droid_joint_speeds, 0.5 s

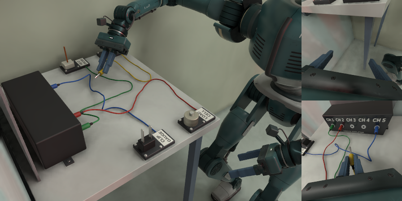R joints 112 91 -110 109 -83 41 -9, 503 -402 941, 70 31 -64, 40 -92 0, 14. L joints 3 53 -39 136 -143 43 -21, 349 84 776, 48 -66 -57, -87 -32 -36, 110. Torso joints 294. Base. Camera 881 334 1452, -49 -61 -63, -78 63 -1

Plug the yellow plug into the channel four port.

[-0.02, -0.43, -0.14, -0.14, -0.95, -0.05, 1.39, 1.00, 0.00, 0.00, 0.00, 0.00, 0.00, 0.00, 0.00, 0.00, 0.000, 0.000, 0.000, 0.000]
